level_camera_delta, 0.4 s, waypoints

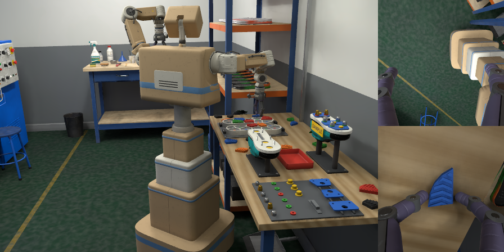R 436 628 2237, 0 100 0, -26 0 96, 40, tips 0 -27 146, 0 29 146. L -199 265 2439, 0 100 0, 83 0 -56, 126, tips 0 75 146, 0 -74 147. Base. Camera 649, -1 30 95, 100 2 0

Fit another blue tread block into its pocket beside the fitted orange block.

R500505500500500500477t500511497i500485497 L500500500
